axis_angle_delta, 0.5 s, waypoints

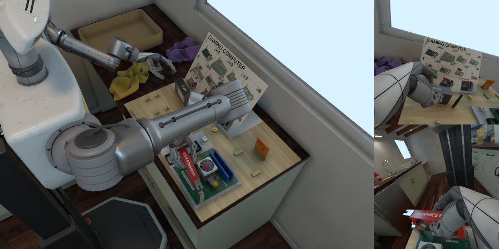R 388 -126 153, -9 -77 -63, -99 15 -5, 23, tips 15 29 134, 24 69 136, 6 69 135, -12 68 131. L 529 303 184, 13 -75 -64, -99 -17 0, 51, tips 17 -42 133, 24 -109 135, 6 -109 136, -11 -46 60. Base. Camera 81 -602 1133, 33 51 -79, 84 -53 0

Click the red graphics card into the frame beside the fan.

right position: -0.7 0.2 -4.3; rotation: 0.05 -0.01 1.00 4.6; gripper: 0.8; thumb: 0.5 4.8 -2.5; index: -0.3 -3.1 -1.4; middle: 0.0 -1.4 -0.6; ring: 0.0 -0.6 -0.2
left position: 0.0 -0.1 0.0; rotation: 1.00 -0.01 -0.05 0.1; gripper: 5.0; thumb: 0.0 0.0 0.0; index: 0.0 0.0 0.0; middle: 0.0 0.1 0.0; ring: 0.0 0.0 0.0
base: 0.0 0.0 0.0
